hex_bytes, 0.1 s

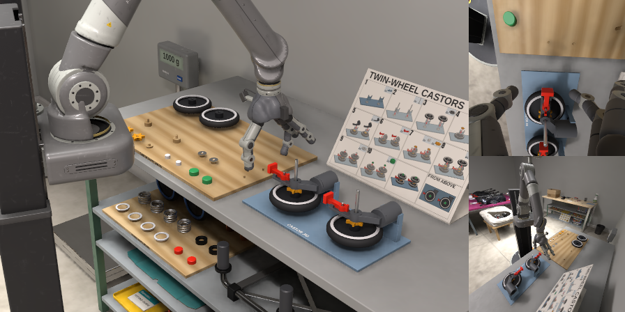R 92 784 1592, 3 100 2, 77 -3 64, 99, tips 0 -68 176, 30 122 159, 0 54 178, -30 125 157. Base. Camera 907, 0 44 90, 100 0 0

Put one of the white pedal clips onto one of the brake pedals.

8507E68008008008007A28008288038008008008007D17C7800800800800800800
